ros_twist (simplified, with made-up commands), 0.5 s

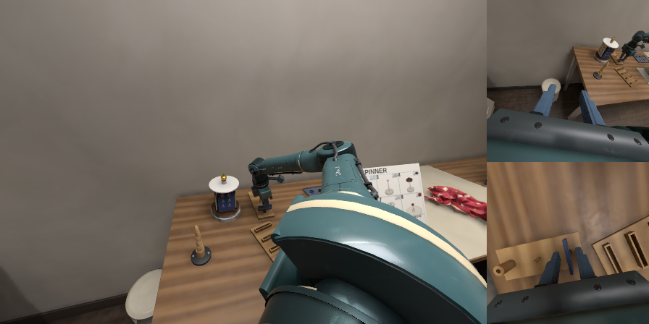R 334 -631 917, -15 -17 -98, -73 68 -1, 29. L 469 144 1200, 40 -72 -56, -87 -49 1, 45. Base. Head -56 26. Camera 81 -76 1437, 50 -74 -45, -83 -56 0

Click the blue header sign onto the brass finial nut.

right_twist: {linear: {x: 0.000, y: 0.000, z: -0.024}, angular: {x: 0.00, y: 0.00, z: 0.00}}
right_gripper: {position: 0.029}
left_twist: {linear: {x: 0.000, y: 0.000, z: 0.000}, angular: {x: 0.00, y: 0.00, z: 0.00}}
left_gripper: {position: 0.045}
cmd_vel: {linear: {x: 0.000, y: 0.000}, angular: {z: 0.000}}
head: {pan: 0.00, tilt: 0.00}
